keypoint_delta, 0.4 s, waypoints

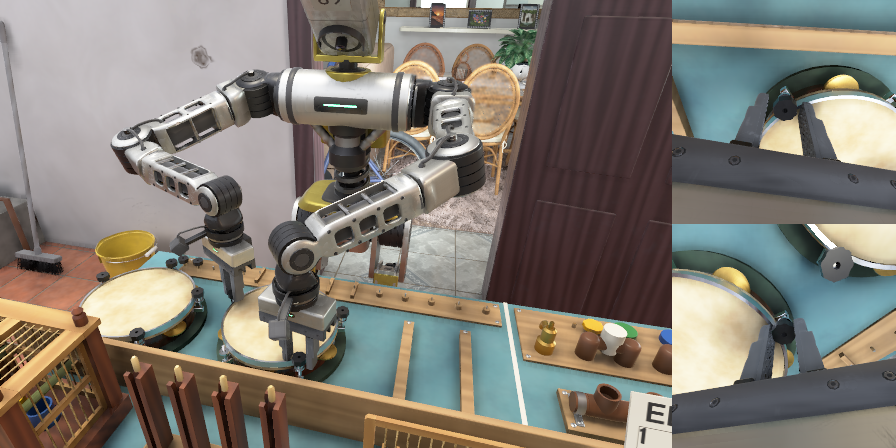R -202 520 665, 0 100 0, -70 0 72, 22. L -57 519 494, 0 100 0, -91 0 41, 33. Base. Camera 1398, 0 48 88, 100 0 0

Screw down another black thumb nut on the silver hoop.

R500500500468500510533500490 L500499500502501452498501548 B500500500
